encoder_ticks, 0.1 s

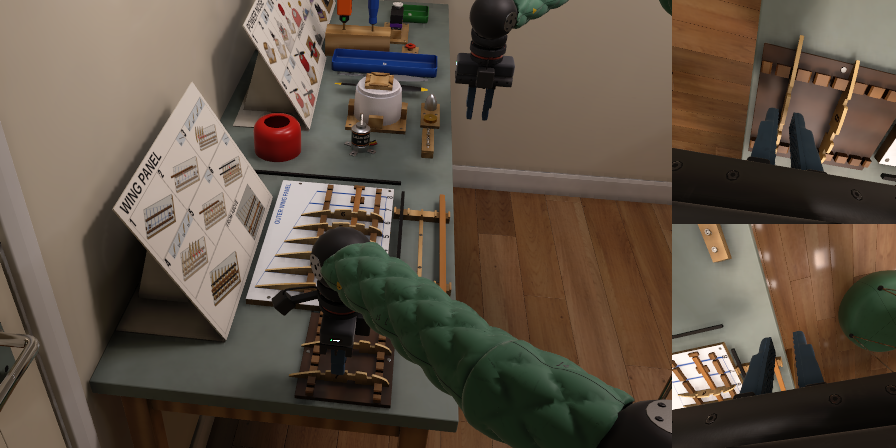R joints 116 57 -110 120 -76 85 -42, 658 -258 168, 0 1 -100, -98 -21 0, 21. L joints 113 58 -123 107 98 -74 56, 749 372 42, 0 0 -100, 20 -98 0, 14. Torso joints 502. Camera 536 1076 878, 24 -75 -61, -95 -32 2
3373,2691,801,3411,1178,3014,1574,21,3338,2703,652,3260,3162,1204,2682,14,502

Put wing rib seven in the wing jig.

3373,2691,801,3410,1178,3014,1574,21,3338,2702,652,3260,3162,1204,2683,14,502
